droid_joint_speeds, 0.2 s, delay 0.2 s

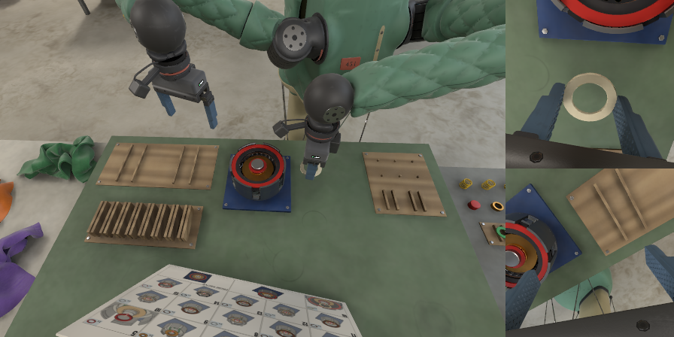R joints 46 126 -31 128 122 -90 54, 373 -594 223, 0 1 -100, -62 -79 -1, 110. L joints 117 -4 -97 99 -65 78 -19, 518 -332 117, 0 0 -100, -88 47 0, 52. Torso joints 475. Camera 838 -536 629, -56 10 -82, 24 97 -5

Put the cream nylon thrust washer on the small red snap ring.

[0.17, 0.13, -0.25, -0.12, -0.05, -0.05, -0.31, 0.00, 0.03, -0.39, 0.07, -0.34, 0.05, 0.03, 0.07, 0.61, -0.002]
